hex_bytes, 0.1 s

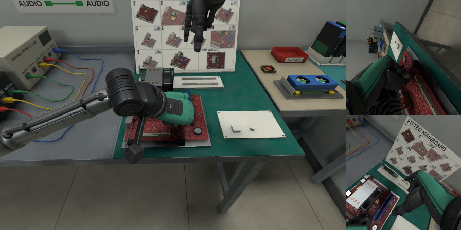R 50 188 452, -14 97 -21, -19 18 97, 67, tips 15 -8 124, 15 103 125, 6 44 74, -10 41 66, -21 39 60. L 10 358 319, -7 84 53, -100 -7 -2, 0, tips 15 -36 124, 16 -57 125, 7 -45 63, -10 -42 56, -22 -41 51. Base. Camera 401, 0 72 70, 100 -1 0

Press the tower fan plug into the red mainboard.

8008008008008008004D980080080080080080080080080080080080080080080080A80F80484E77879FFF1800800800800800800800800800800800800800800800800800800
